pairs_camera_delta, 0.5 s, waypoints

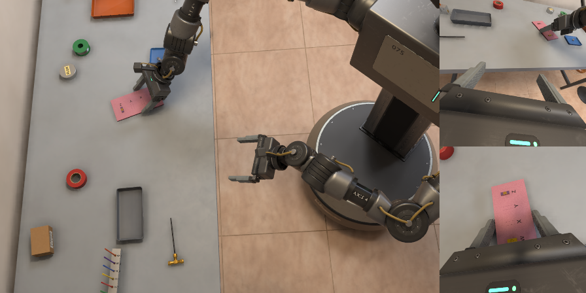R -254 -155 1691, -58 51 64, -36 -86 36, 79. L 53 37 1513, -79 4 61, 22 -91 34, 110. Camera 1521, -6 -36 -93

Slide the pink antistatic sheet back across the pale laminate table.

R: position x=+0 y=+0 z=+1 rotation rx=+0.1 ry=+0.1 rz=-0.1 grip=+26 | L: position x=-1 y=+0 z=+1
